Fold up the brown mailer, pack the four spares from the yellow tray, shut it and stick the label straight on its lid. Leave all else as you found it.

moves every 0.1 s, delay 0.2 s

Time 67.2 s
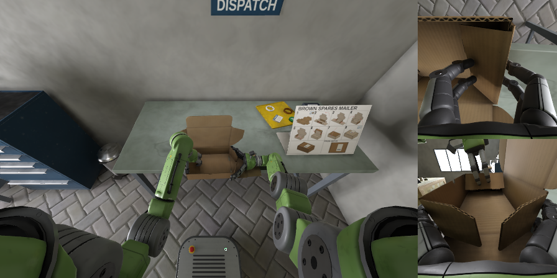C550 R529674352400507501501500600126t518403630i518594634m482593635r482404633e570621295 L478669350505597524400505499048t518533646i518469646m482471646r482533646e457627262 E500550

L499504498499500500500t500497499i500507499m500503500r500492499
Rr500506504 L499514498498500503500t500496499i500509499m500504500r500490499
Rt500501500 L498521498496499505500t500490498i500515497m500510498r500484497
L498518498t500489499i500513498m500511498r500483497
L497509499499500501500t500489498i500512498m500512497r500482496
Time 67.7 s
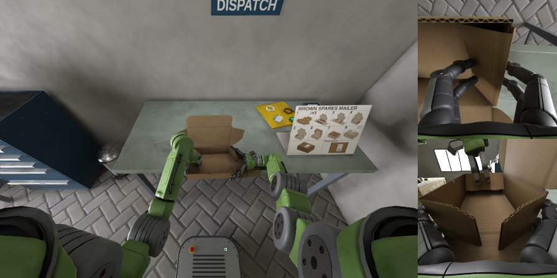C550 R529674352400507501501500600126t518403631i518594634m482594635r482404633e571621295 L477671349503597523400503498042t518531645i518473645m482475645r482531646e457627262 E500550

L498505499t500490498i500509498m500510497r500482495
L498504499t500488497i500511497m500510497r500480494
L498503498t500489498i500512497m500510497r500481495
Rr500505503 L498503498i500514496m500511496r500480494
L497502499500501497500t500490497i500516495m500513495r500480494
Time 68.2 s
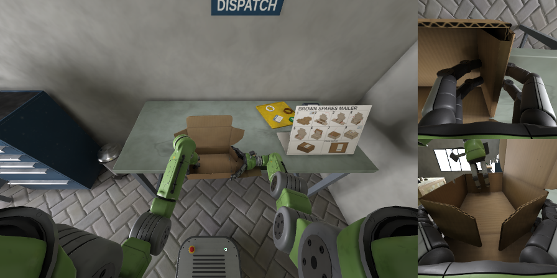C550 R530674353400507501501500600126t518404630i518594634m482594635r482404633e571621295 L476675350499598521400500497022t518521644i518483644m482486642r482522644e457628263 E500550

L496502498500501496500t500489497i500518494m500515494r500480493
L496502498500501496500t500489496i500519493m500517493r500479492
Rr500504503 L496502499499501496500t500489496i500521492m500519492r500479492
L495502499500502493500i500523490m500520490r500478491
L494501498500503490500t500489496m500521490r500478491
